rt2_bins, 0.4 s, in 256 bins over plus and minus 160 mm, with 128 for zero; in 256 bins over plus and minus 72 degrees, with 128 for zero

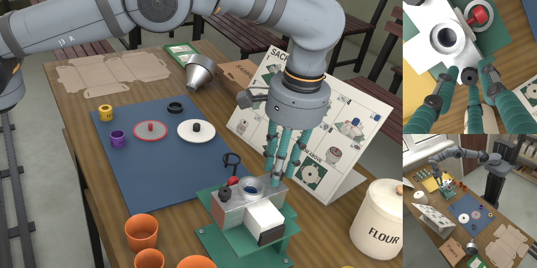R 643 -303 221, 0 0 -100, -12 99 0, 33. Base. Camera 209 -666 710, 45 66 -60, 85 -52 7

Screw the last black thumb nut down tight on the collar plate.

0 128 128 128 128 128 210 189 128 128 128
